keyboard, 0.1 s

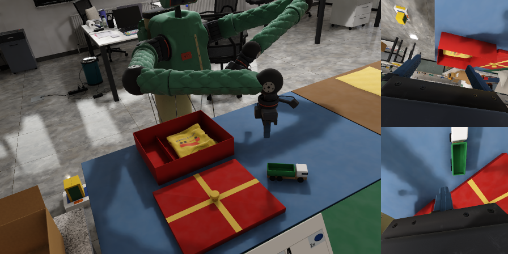R 220 603 863, 0 100 1, -7 1 -100, 0. L 104 573 1245, -67 67 -32, 43 0 -90, 110. Camera 761, -5 53 84, 99 10 0

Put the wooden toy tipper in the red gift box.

R> d2 f1 s2 z26
